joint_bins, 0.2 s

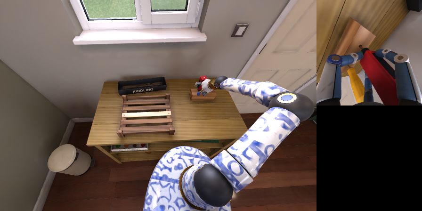R joints 47 62 54 94 -75 20 23, 700 -47 135, 58 21 -79, 74 26 62, 38, tips 0 -25 143, 26 10 145, -26 11 145. Torso joints 577. Base. Camera 11 163 810, 57 10 -82, 17 -99 0

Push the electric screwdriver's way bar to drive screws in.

129 129 129 128 129 129 125 41 128 128 128 129 128 128 127 128 128 128 128 128 128
